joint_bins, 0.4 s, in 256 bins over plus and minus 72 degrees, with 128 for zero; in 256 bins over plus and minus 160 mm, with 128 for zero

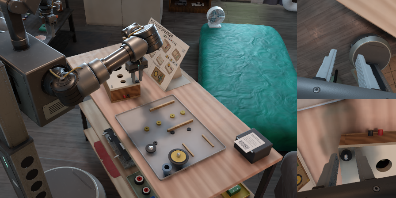R joints 106 15 -117 92 -66 15 94, 553 -139 911, 0 0 -100, -96 29 0, 31. L joints 143 56 -131 126 -79 25 -30, 402 400 1052, 0 0 -100, -3 -100 0, 36. Torso joints 700. Base. Camera -399 -1089 1892, 57 52 -64, 68 -74 1

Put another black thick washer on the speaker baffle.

131 132 129 134 126 129 130 71 128 128 128 128 128 128 128 84 128 128 128 128
